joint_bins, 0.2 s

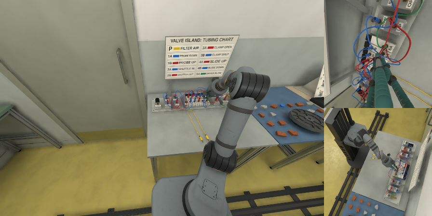R joints 36 -10 18 101 20 37 -27, 670 -239 113, 58 1 -81, -39 -87 -29, 14. Torso joints 598. Base. Head -5 44. Camera 22 161 636, 72 -6 -69, -9 -100 0

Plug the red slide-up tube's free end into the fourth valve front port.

129 127 131 129 133 124 125 1 128 128 128 128 128 128
